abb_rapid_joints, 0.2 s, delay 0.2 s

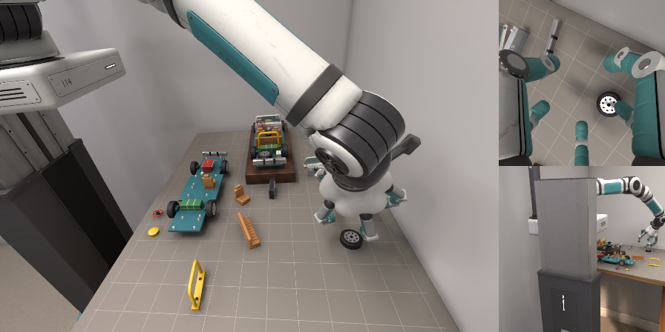R joints 29 77 51 40 58 69, 738 -222 79, 28 47 -84, -46 -70 -55, 88, tips 0 -52 147, 49 -16 146, 30 42 147, -31 42 146, -49 -16 147. Torso joints 806. Base. Camera 571 -560 406, -6 84 -55, 99 0 -11
MoveAbsJ [29.3,77.5,50.9,40.5,57.8,69.5], vmax, fine, tool0;
g_MoveTo 88.1;
Set_thumb [0.0,-51.9,146.5];
Set_index [49.4,-16.0,146.4];
Set_middle [30.4,42.2,146.6];
Set_ring [-30.9,42.1,146.5];
Set_little [-49.0,-16.0,146.6];
Set_torso [806.1];
Set_base [0.0,0.0,0.0];

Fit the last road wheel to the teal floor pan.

MoveAbsJ [29.8,82.4,44.7,42.6,58.6,68.5], vmax, fine, tool0;
g_MoveTo 88.2;
Set_thumb [0.0,-51.3,146.6];
Set_index [49.0,-16.2,146.5];
Set_middle [30.3,42.0,146.6];
Set_ring [-30.6,42.6,146.7];
Set_little [-49.0,-16.4,146.6];
